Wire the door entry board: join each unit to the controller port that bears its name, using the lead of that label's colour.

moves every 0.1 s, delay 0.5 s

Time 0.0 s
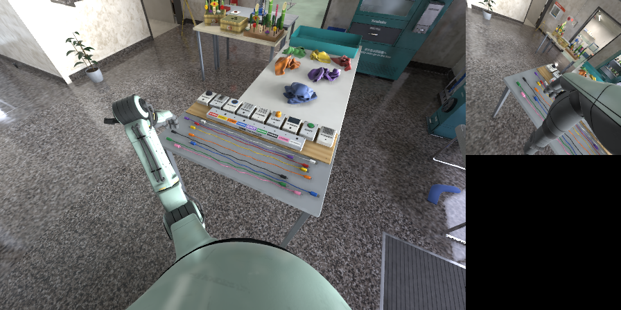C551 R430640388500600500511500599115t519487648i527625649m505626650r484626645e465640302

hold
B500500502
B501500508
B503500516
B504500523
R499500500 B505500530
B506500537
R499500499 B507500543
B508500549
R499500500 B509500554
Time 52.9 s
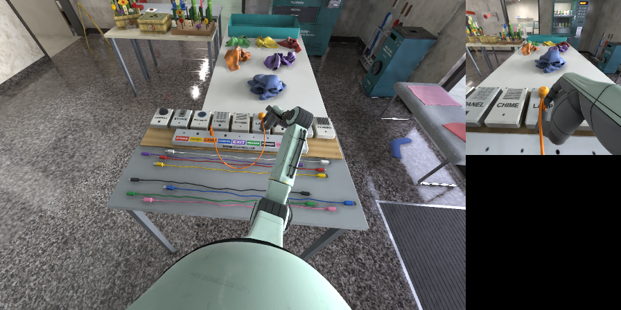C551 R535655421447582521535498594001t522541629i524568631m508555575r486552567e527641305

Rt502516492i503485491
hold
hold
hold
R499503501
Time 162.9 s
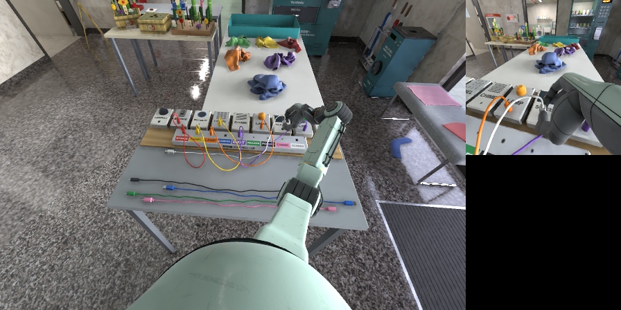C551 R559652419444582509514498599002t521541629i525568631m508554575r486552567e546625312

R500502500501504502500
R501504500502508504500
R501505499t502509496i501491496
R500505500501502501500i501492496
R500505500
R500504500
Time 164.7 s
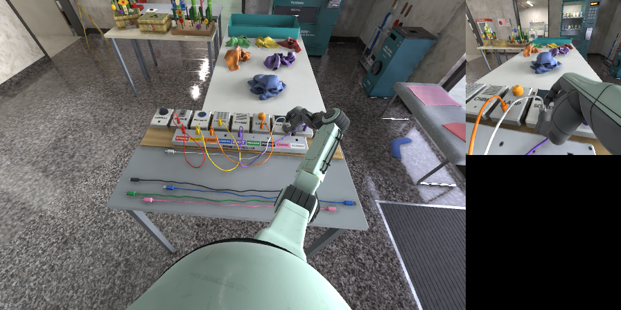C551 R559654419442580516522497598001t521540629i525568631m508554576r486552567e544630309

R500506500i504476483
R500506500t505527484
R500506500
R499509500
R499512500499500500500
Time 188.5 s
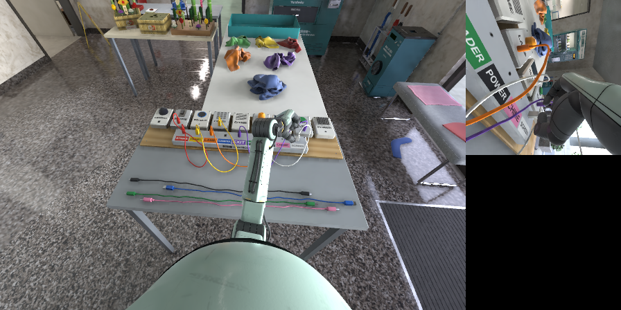C551 R564644400571570506508483598009t522536629i524577631m507553590r486548580e511651296

R500498500
hold
hold
hold
hold
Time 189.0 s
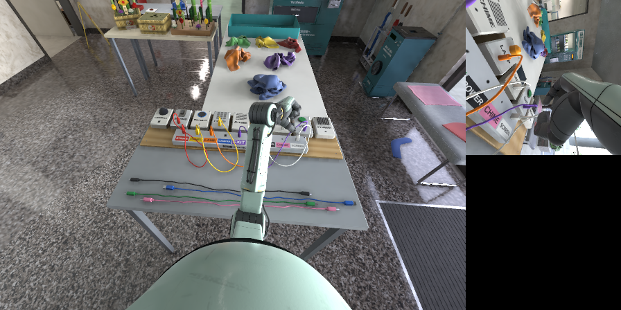C551 R563632400571570505509484598009t522536629i524577631m507553590r486548580e512648301

R489501496500500502500
R476501492500500505500
R464501488500500509500
R456502486499500512500
R453503485499500513500
R452503485499501513500
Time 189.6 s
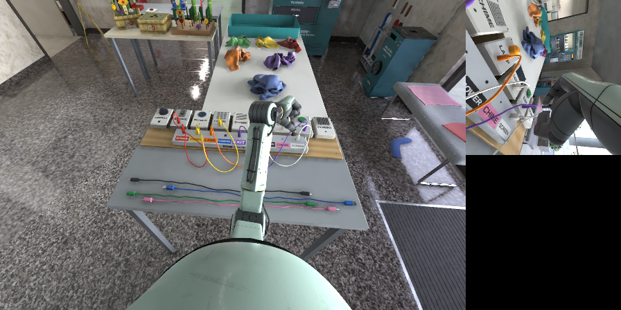C551 R561632400570571505509484598009t522536629i523577631m507553590r486548580e511648301

R452503485498501513500
R453503485498500513500
R453504485499500514500
R453504485500500514500
R453503484502499513500
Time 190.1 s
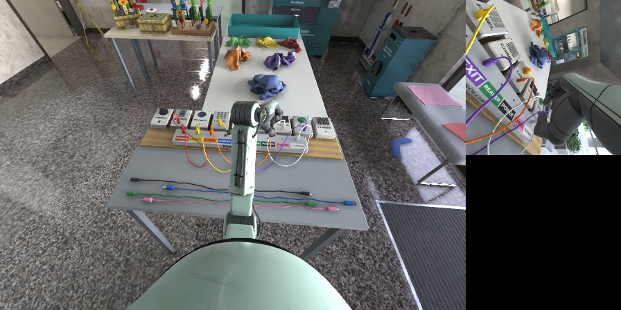C551 R537634392554584505512486598009t522536629i524577631m507553590r486548580e504650299

R453504483505499512500
R453504484506499512500
R453504484505498513500
R453504484503498514500
R454505484502498515500
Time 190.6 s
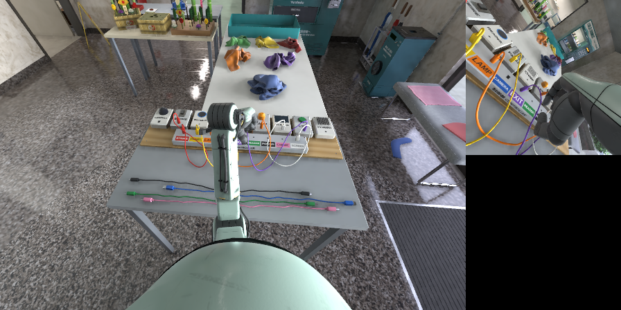C551 R509636384532595507514488598009t522536629i523577631m507553590r486548580e496652296

R454505485501498515500
R454504485500499515500
R454504485499499515500
R454505485498498515500
R453505486497498515500
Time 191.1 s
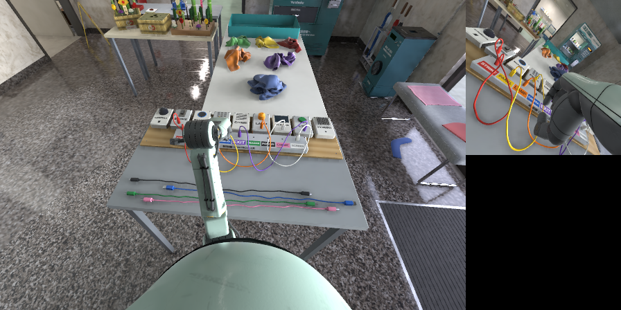C551 R482639375508598516515483597009t522536629i523577631m507553590r486548580e491656286

R453505486496499514500
R454506486495499514500
R454507487493499513500
R454510487492500511500
R454513487492500511500
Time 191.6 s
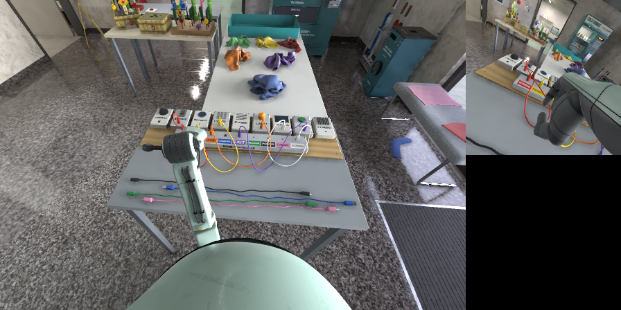C551 R455641367480597514517489598009t522536629i524577631m507553590r486548580e486658280

R456517487495500512500
R460522488498500512500
R467527490500500509500
R475529493500500505500
R485524497
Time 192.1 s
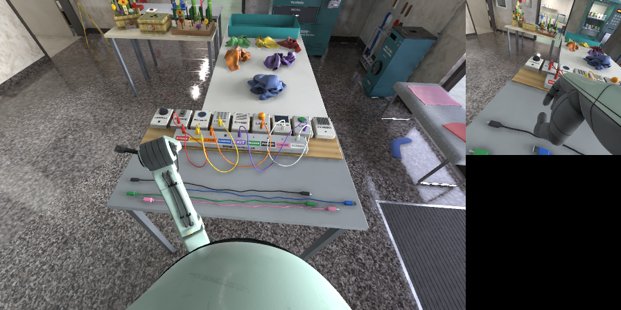C551 R428646358458591502517506598009t522536629i523577631m507553590r486548580e480658278

R493518499
R498510500
R500504500
hold
hold
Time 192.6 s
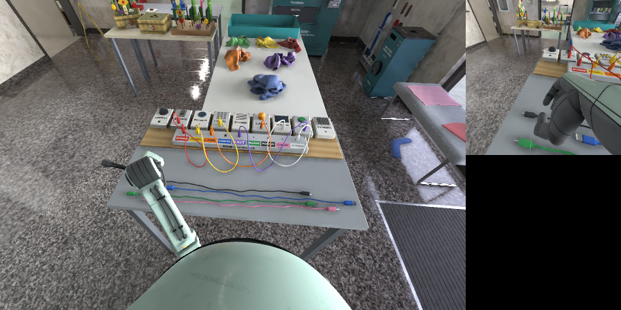C551 R410660354447585500516511598009t522536629i523577631m507553590r486548580e482662268

R500500501
hold
R500500500
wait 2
R494504501
R488508503
